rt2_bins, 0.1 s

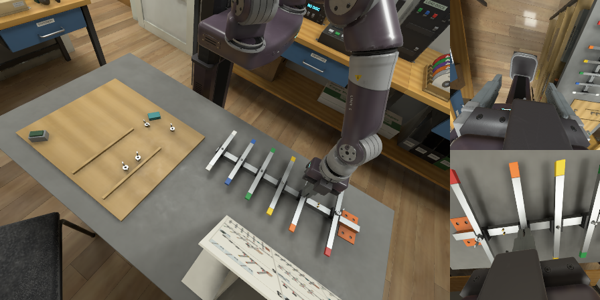R 461 -406 58, 1 0 -100, -99 -11 -1, 2. L 348 27 322, 0 0 -100, 0 -100 0, 94. Base. Camera 323 -799 593, -20 54 -81, 82 55 16

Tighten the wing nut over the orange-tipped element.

0 128 128 128 128 127 104 254 128 128 128 128 128 128 0 128 128 128
